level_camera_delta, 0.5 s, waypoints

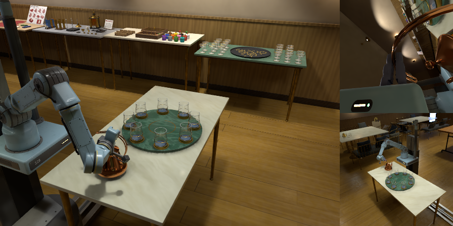R -225 629 979, 28 0 96, -34 94 10, 6. Base. Camera 827, 0 47 88, 100 0 0

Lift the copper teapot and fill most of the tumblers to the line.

R474484507496500487494
